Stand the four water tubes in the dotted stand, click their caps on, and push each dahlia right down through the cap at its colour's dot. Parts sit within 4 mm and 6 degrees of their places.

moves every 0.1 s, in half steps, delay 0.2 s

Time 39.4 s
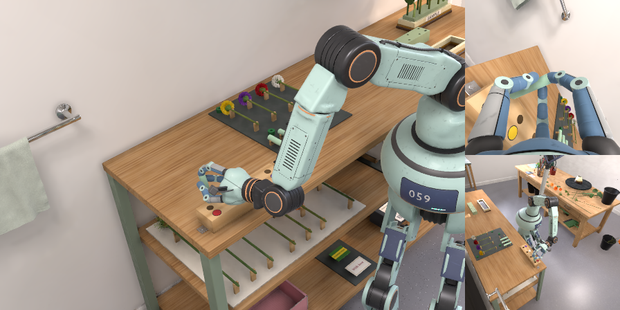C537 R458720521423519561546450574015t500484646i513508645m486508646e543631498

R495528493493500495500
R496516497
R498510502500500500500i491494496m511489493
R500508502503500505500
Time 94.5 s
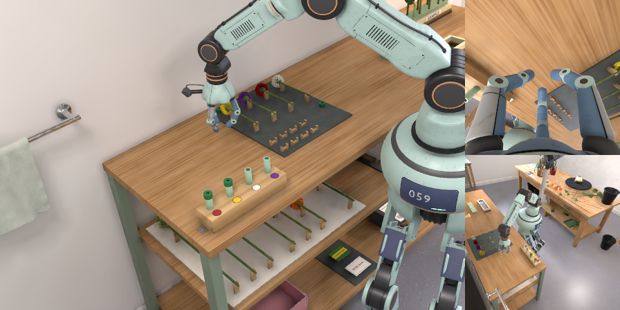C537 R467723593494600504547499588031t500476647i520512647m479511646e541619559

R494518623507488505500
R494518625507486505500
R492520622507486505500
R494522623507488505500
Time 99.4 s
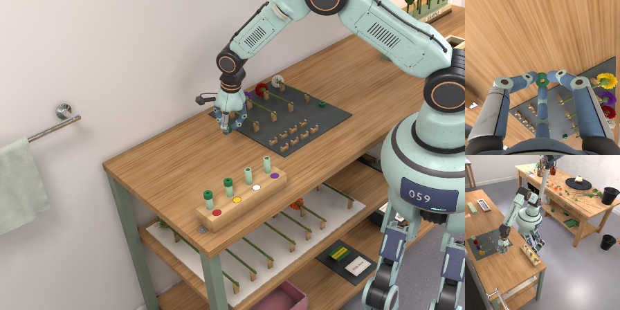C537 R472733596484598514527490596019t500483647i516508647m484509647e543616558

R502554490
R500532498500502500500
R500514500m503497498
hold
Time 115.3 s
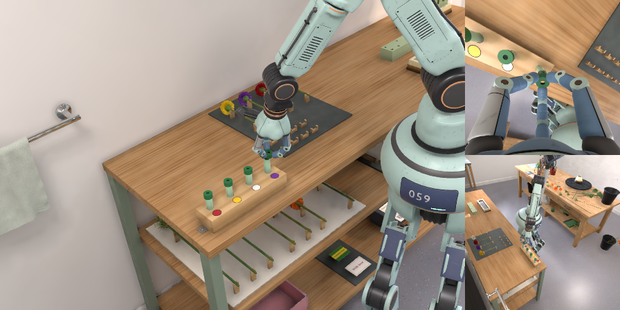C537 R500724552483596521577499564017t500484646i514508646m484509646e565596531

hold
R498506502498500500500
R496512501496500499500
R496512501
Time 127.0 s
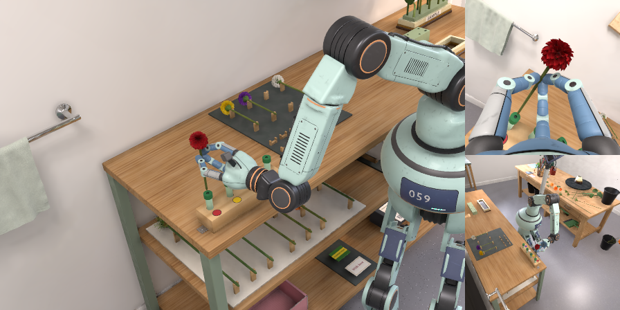C537 R461700518421496562562500579003t500487646i507504646m494504646e547626497

hold
R500506500498500498500
R500514500496500497500
R500516500
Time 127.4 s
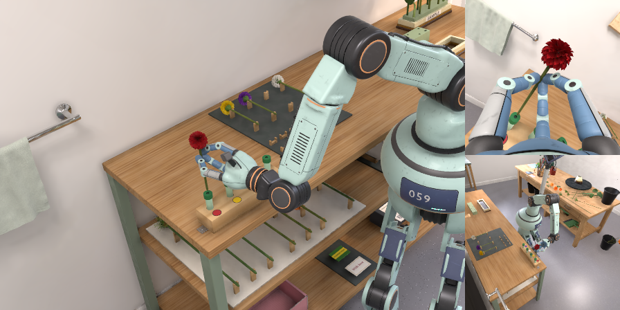C537 R461700518421497562562500579003t500487646i507504646m494504646e547626497

R500514502
hold
R500502500
hold
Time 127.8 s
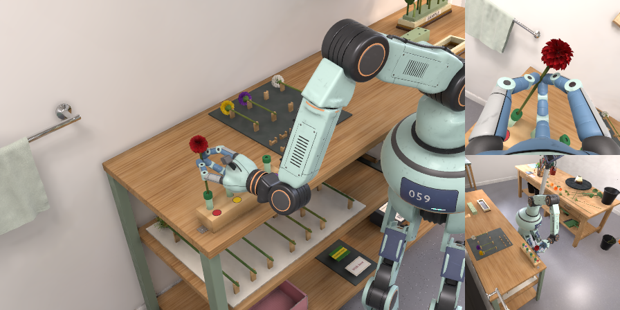C537 R461703519421498562562500579003t500487646i507504646m494504646e547627496

hold
R498512500
R498528500
R500542500
R502550502
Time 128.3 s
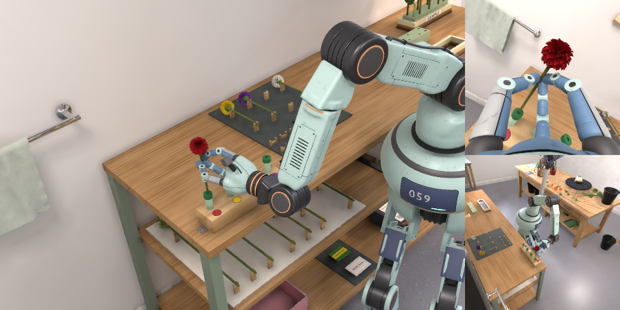C537 R460704518421498562562500579003t500487646i507504646m494504646e546628496

R500552502
R500550500
R500544500
R500536500
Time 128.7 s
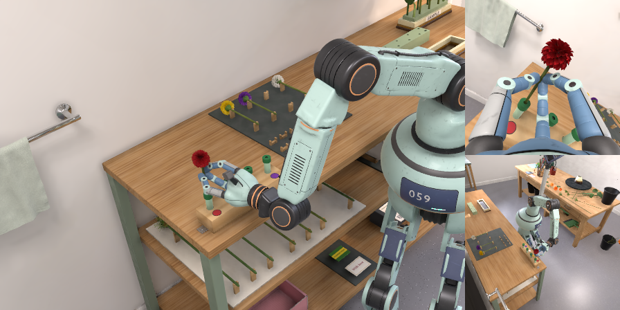C537 R460715519421498562562500579003t500487646i507504646m494504646e542636494

R500524500
R500514500
R500506500
hold
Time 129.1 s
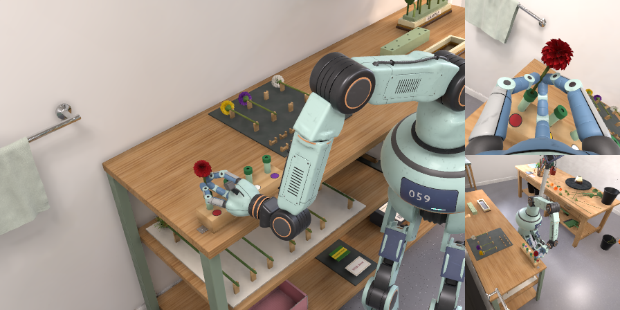C537 R460722519421498562562500579003t500487646i507504646m494504646e540643493

hold
R500498500t500505498i497497498m503497498
R500496500t500502499i499499499m501499499
R502496498t500499500i501501500m499501500
R507496493t500497500i503501500m497501500
R519492485t500495500i505502500m496502500
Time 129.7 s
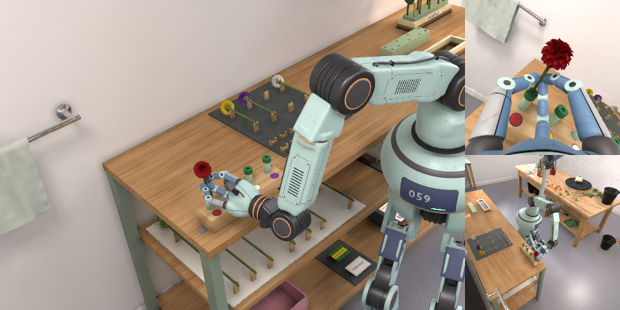C537 R460722519421498562562500579004t500486647i507504646m493505646e540643493

R531486483t500495500i507504500m492504500
R547476496501500496500t500498500m494503500
R556468519500500490500t500501500
R542470562489498480500
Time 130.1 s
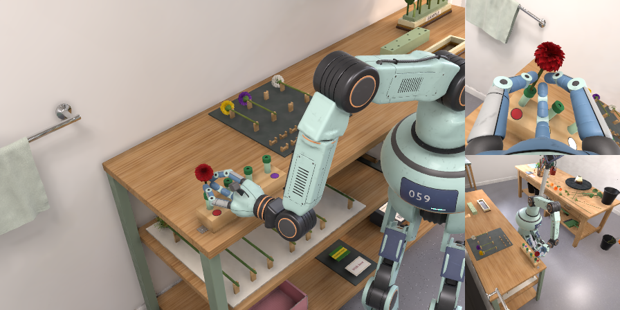C537 R464721516421498562562500579014t500481647i512507646m489507646e542641491

R524478599477496470500
R513486616465494466500
R509490615459496465500
R509490615457498466500
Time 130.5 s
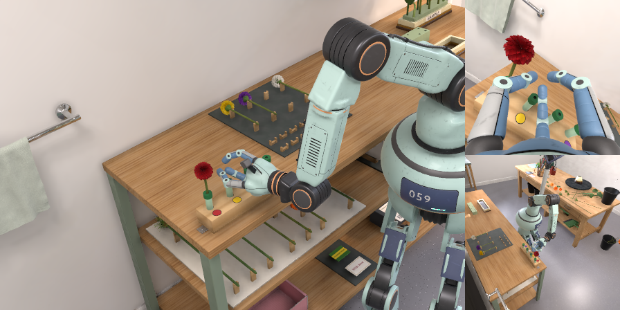C537 R473715528421514559559498580019t500482647i515509646m485509646e548623499

R509492619457500468500
R508496623456502470500
R507500627458504471500
R508502623458510473500
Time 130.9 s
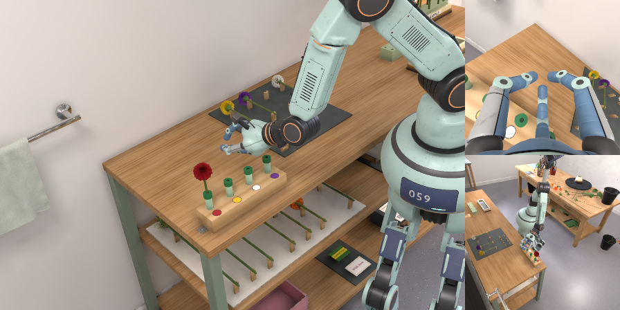C537 R474714553427550547558508581019t500482647i515509646m485509646e556604522

R505504618458516475500
R505506614457522477500
R506510612455524480500
R503512616457516477500
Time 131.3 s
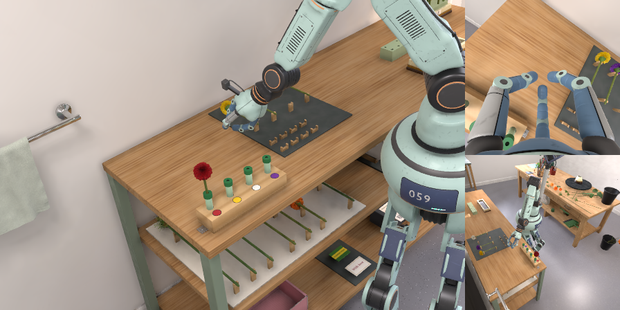C537 R476715580443576532566519573019t500482647i515509646m485509646e560598541

R504516622464506474500
R506518625473496467500
R504520622480488462500
R504526620488486460500
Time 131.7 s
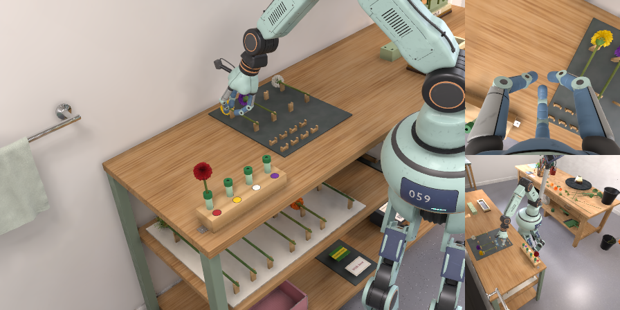C537 R477718606462592512578525558019t500482647i515509646m485509646e556604561

R503532614494486461500
R503542594497492469500
R503552567499496480500
R500546535502498490500
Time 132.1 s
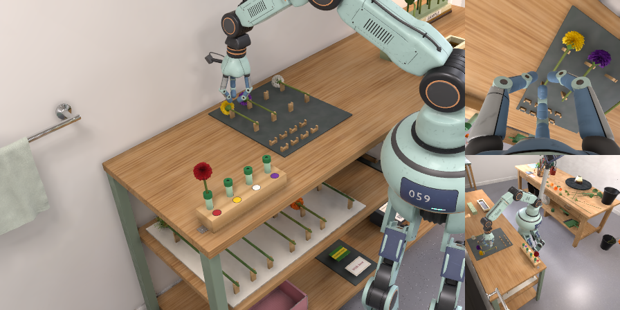C537 R478724632490600501577507563019t500482647i515509646m485509646e546625582

R498534510
R498520500
hold
hold
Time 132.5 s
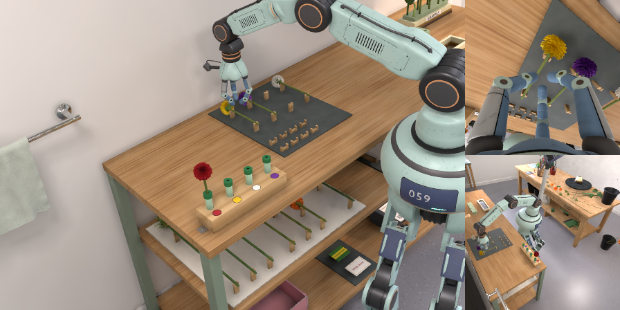C537 R479734641500600500577499564019t500482647i515509646m485509646e542640589

hold
hold
R498516500
R498530500
R498532500
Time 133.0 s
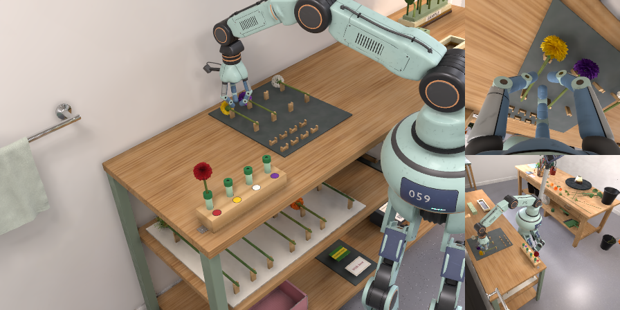C537 R479735641500600501577500564019t500482647i515509646m485509646e542640589

R500528500
R500522500
R500518500
R500510500
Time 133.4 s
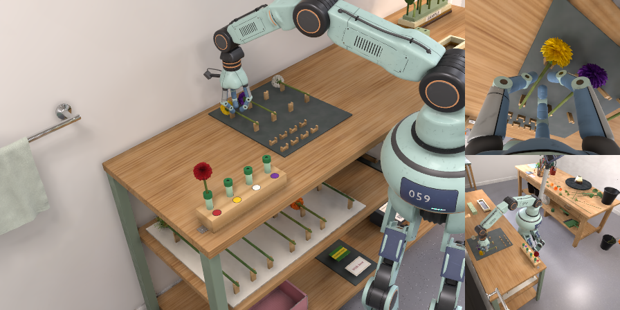C537 R479741641500600501577500564019t500482647i515509646m485509646e541644590

hold
Ri500499500
hold
Rt500505500i497497500m504498500
hold
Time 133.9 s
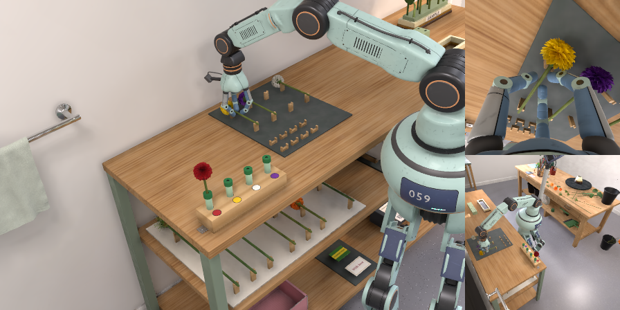C537 R479743641500600501577500564019t500482647i515509646m485509646e540645590

Rt500505500i497498500m504498500
Rt500505500i496498500m504497500
Rt500500499i496498500m504497500
Rt500500499i496497500m500499500
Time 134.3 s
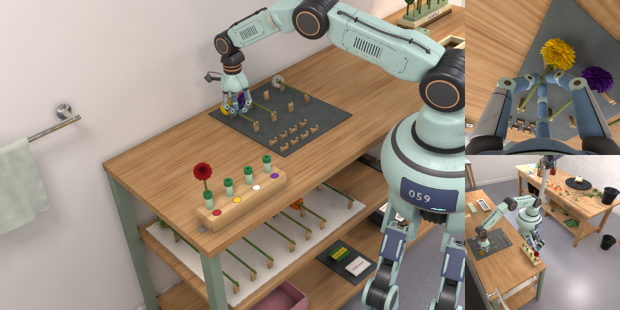C537 R479743641500600501577500564011t500487647i512507646m489507647e540645590

Ri495497499
Ri495497500
Ri495496500
Ri498498498m502499499
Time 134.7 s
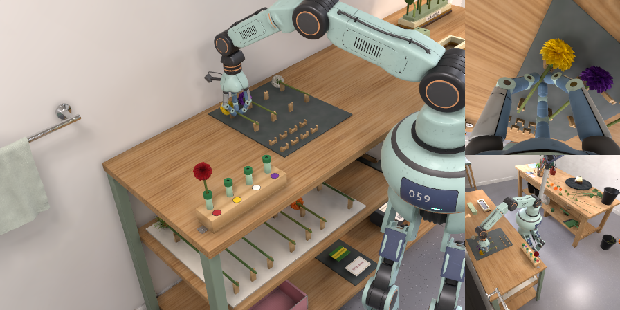C537 R479743641500600501577500564009t500486647i509506647m489507647e540645590

Rt500505498i495496496m506496497
Rt500506497i493495494m508495496
R500498500t500506497
R500482498i494495496
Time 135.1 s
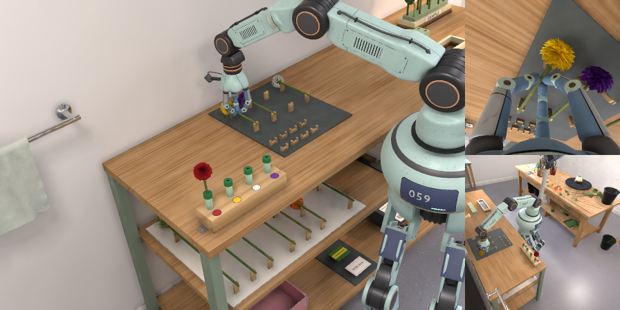C537 R479743641500600501577500564005t500487647i506505647m491506646e540645590

R499462494
R498444473501502506500
R499436447502502514500
R498438416505508529500
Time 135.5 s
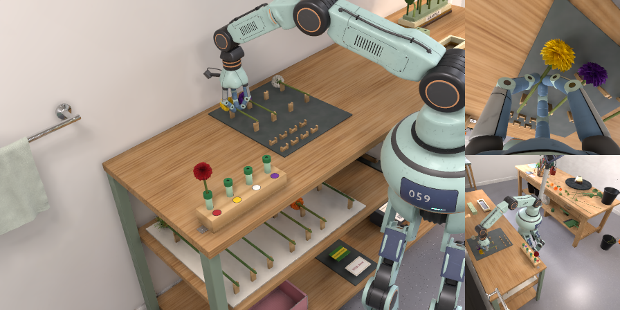C537 R479739641500600501577500564004t500487646i505505646m492505646e541642589

R497448394510514540500
R499456382515514543500
R500464380524512540500
R501468385533502534500
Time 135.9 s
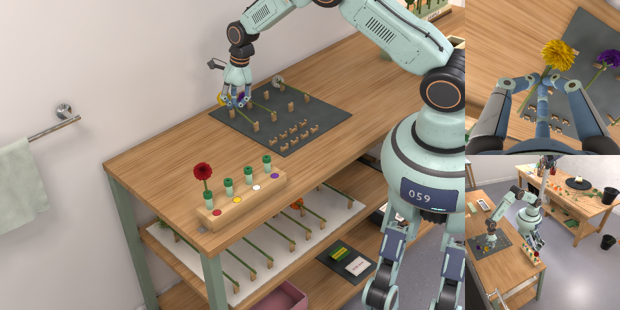C537 R477725621475597507579516559004t500487646i505505646m492505646e548618575

R501470395538488525500
R499470396543480523500
R496472402543480523500
R493470393542484527500
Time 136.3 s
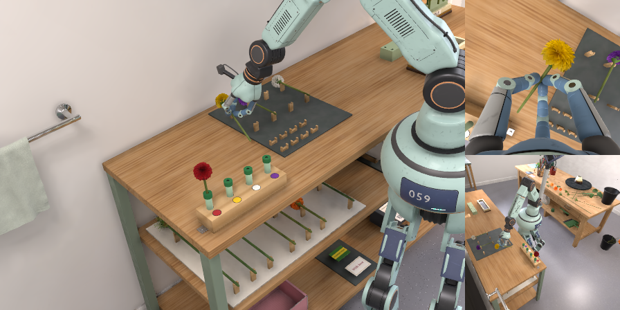C537 R477718597452583528573520566004t500487646i505505646m492505646e557602553

R494470390541492531500
R494468388543496534500
R494468392543498534500
R493470393543500534500
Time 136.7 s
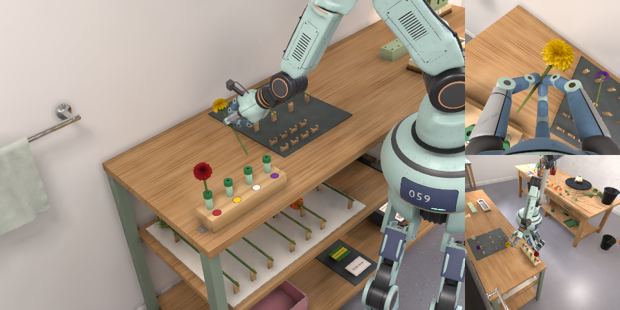C537 R476710574433559545562512577004t500487646i505505646m492505646e560598536

R492474399543504532500
R490474401543506534500
R490476403541506535500
R491480409530502529500
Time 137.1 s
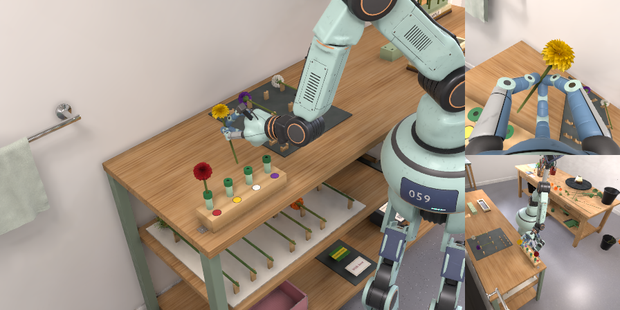C537 R475703551423524559561502579004t500487646i505505646m492505646e556605519

R491488417519500521500
R493500442508498512500
R495512469
R498510488500498502500
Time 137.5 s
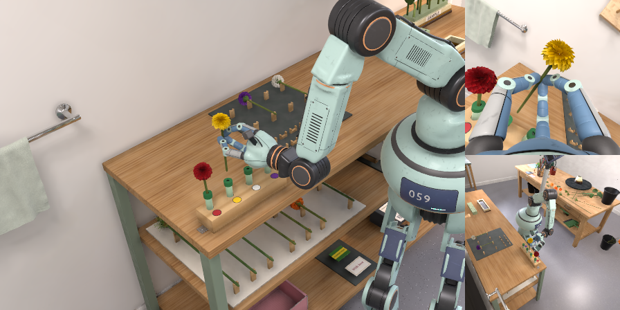C537 R474698532422498562562499578004t500487646i505505646m492505646e551617503

hold
hold
hold
hold
R498508500499500496500
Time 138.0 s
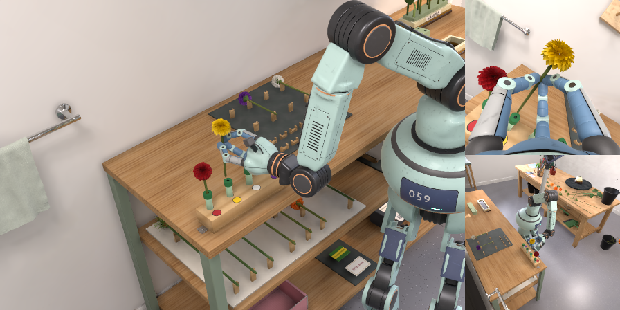C537 R474699530421497562562500579004t500487646i505505646m492505646e550619500

R498516500495500491500
R500516500
R500514500498500498500
hold
hold
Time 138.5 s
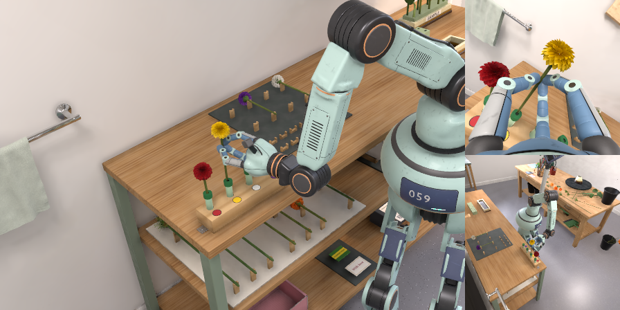C537 R473702530421501562562499579004t500487646i505505646m492505646e550619500

hold
R502514500
R502528500
R500542500
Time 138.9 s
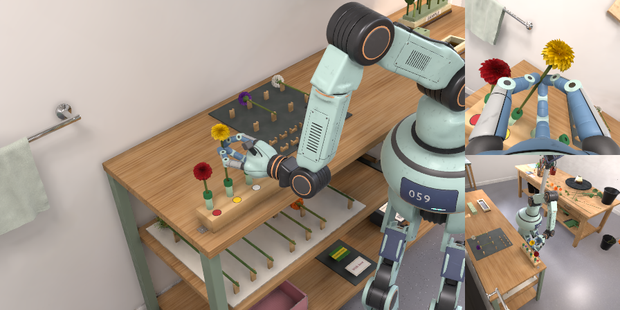C537 R473703530421501562562499579004t500487646i505505646m492505646e550620500

R500550500
R500552500
R500552500
R502546500
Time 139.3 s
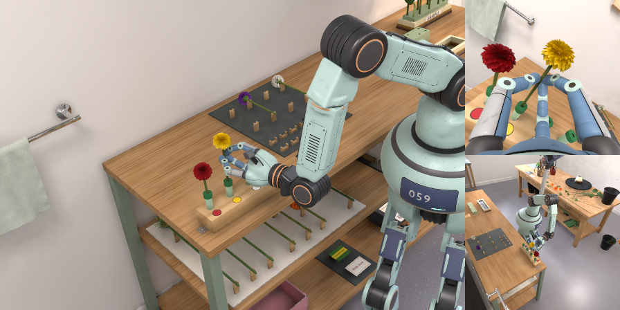C537 R473711530421501562562499579004t500487646i505505646m492505646e546627498

R500536500
R500524500
R500514500
R500506498
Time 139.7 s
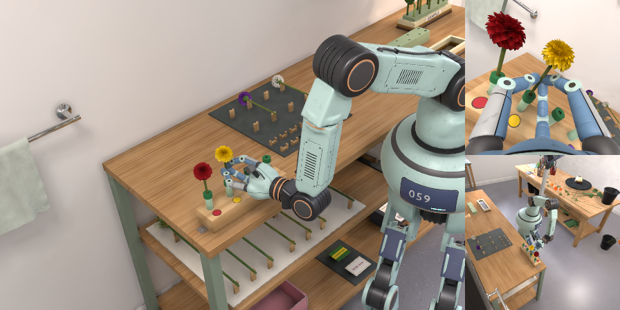C537 R474721530421501562562499579004t500487646i505505646m492505646e542635496

hold
R500500500
hold
Rt500504498i496496497m504498498
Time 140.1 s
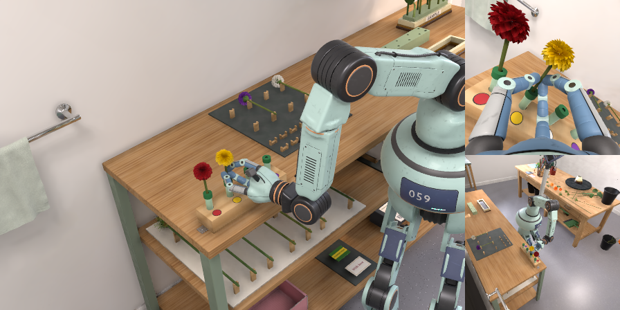C537 R474723530421501562562499579004t500487646i505505646m492505646e541637495

R500498500t500501499i499499499m501499499
R500496500t500499500i501501500m499501500
R504496499t500497500i503502500m497502500
R509498493t500496500i504502500m496502500
R517492485
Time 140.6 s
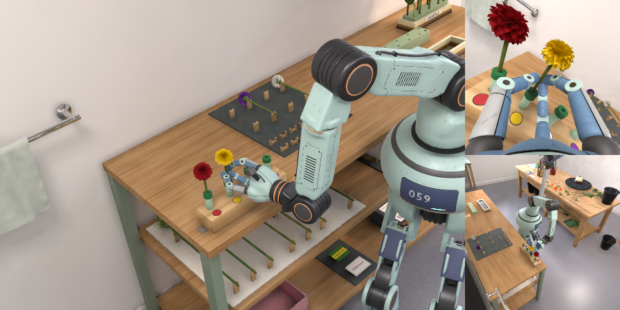C537 R474723530421502562562499579006t500486646i506506646m491506646e541637496

R530486481t500499500i506502500m496502500
R552480494503500496500i505502501m497501501
R566476515502502490500i504501501
R561482559495504479500m498501501
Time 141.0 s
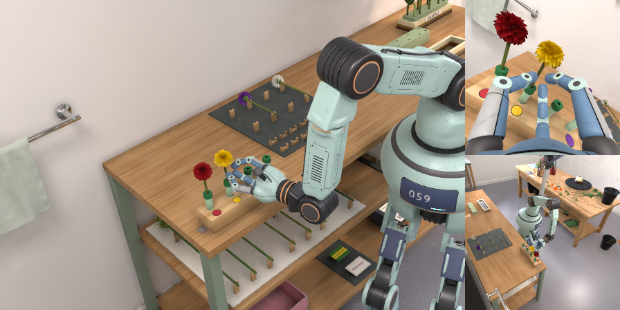C537 R479721527421502561561499579015t500482646i511508646m487508646e544635493

R546492599487506469500i502500500
R537498620476508464500
R533502619468508462500
R533500619463510466500
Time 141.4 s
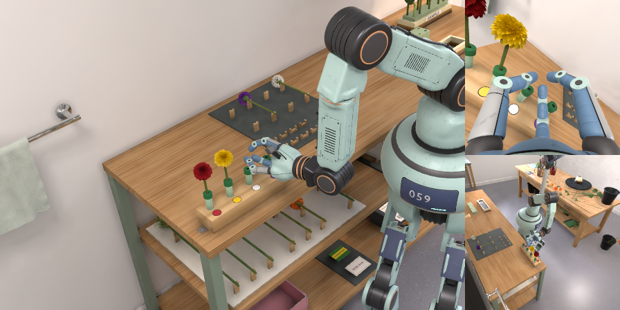C537 R491718542424519563562492578018t500483646i515508647m485509647e548622500

R533500619462512469500
R533502621464514474500
R531502621463514476500
R531504619465514476500
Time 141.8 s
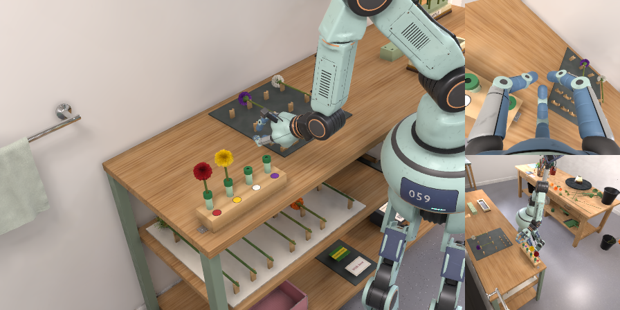C537 R497719569438553558566496575019t500483646i515509646m485509647e556604523

R531502619467512478500
R531502621467516480500
R530504623466520484500
R529506620465522488500
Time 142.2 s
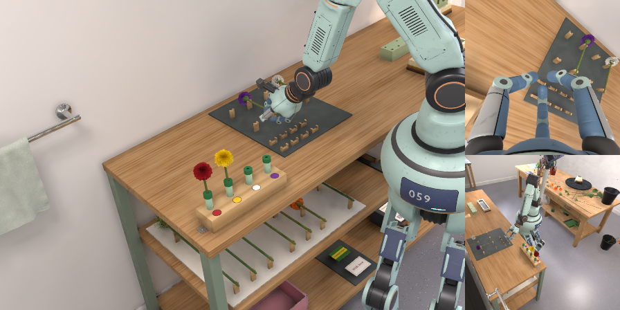C537 R503720591452573549572501569019t500483646i515509646m485509647e564596542

R531506621463524490500
R532504623463522492500
R532506623465514492500
R528506622469500489500
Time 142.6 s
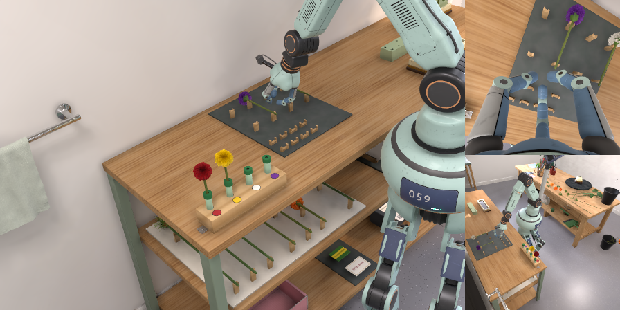C537 R510722621469590532584510553019t500483646i515509646m485509647e567596560

R529506620476488484500
R530506623481482479500
R529506620484480475500
R529508620488480476500
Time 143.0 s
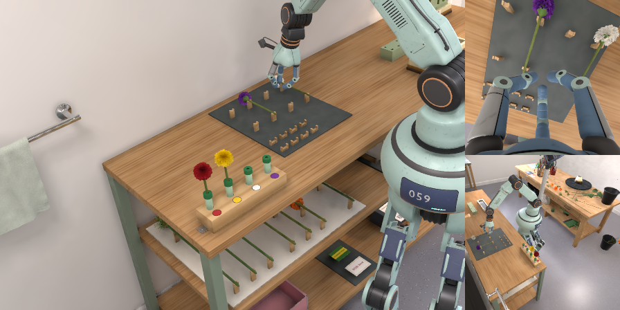C537 R517723648479597511584512553019t500483646i515509646m485509647e567605582

R528514614492482476500
R522528597497488481500
R515542571500496490500
R508542538
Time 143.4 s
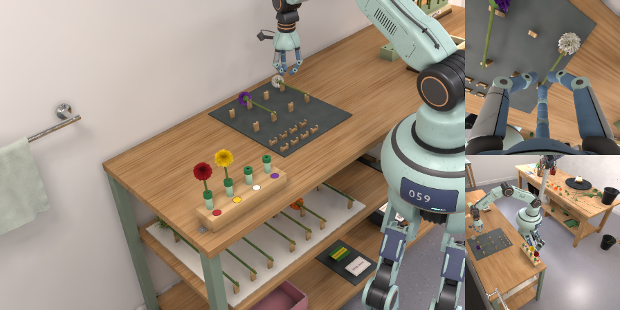C537 R524726673497600501578502563019t500483646i515509646m485509647e566623602

R502534512500500498500
R498518500
R496506499
hold
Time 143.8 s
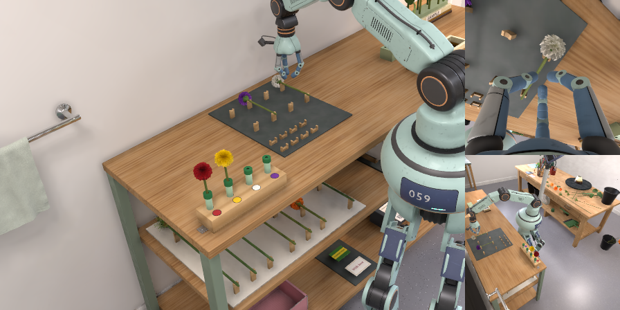C537 R526734680501600500577499564019t500483646i515509646m485509647e565636611

hold
R500500500
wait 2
R500516500
R500530500
R500536498
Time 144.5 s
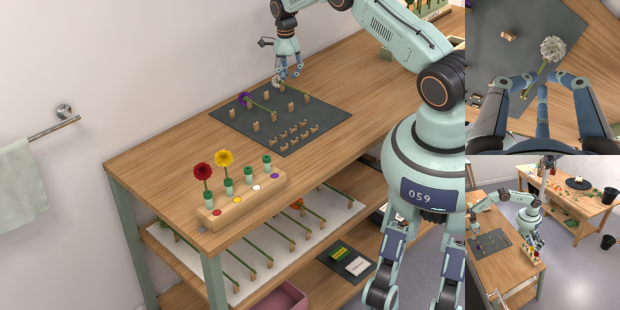C537 R525734680501600501577499564019t500483646i515509646m485509647e564637611

R498530500
R498522500
R500516500
R500510500
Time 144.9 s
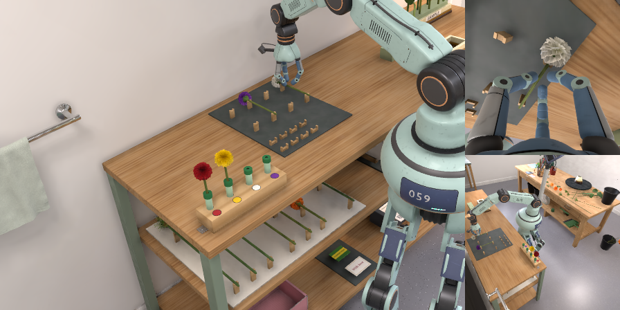C537 R525741680501600501577499564019t500483646i515509646m485509647e564640612

R500502500
hold
hold
R500500500t500504500i496498500m504497500
